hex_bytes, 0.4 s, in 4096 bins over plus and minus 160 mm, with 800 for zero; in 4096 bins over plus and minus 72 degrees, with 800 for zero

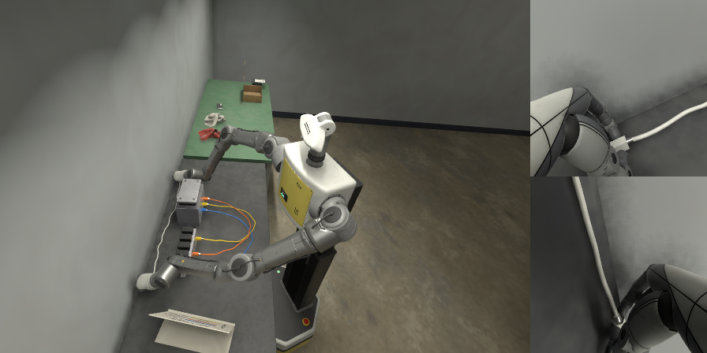R -438 1241 1346, -8 69 72, -99 0 -11, 5, tips 17 37 123, 18 69 124, 7 47 80, -11 43 71. L -408 1245 612, -1 97 26, 100 0 5, 5, tips 17 -36 122, 19 -67 124, 7 -47 80, -11 -44 71. Base. Camera 2108, 7 65 75, 99 -10 0

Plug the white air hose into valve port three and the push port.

800800800800800800FFF83797972D8526B570D8018017BC8008097C3800800800800800800FFF8137487A881A8977A68017FF7C78007FF7D0800800800
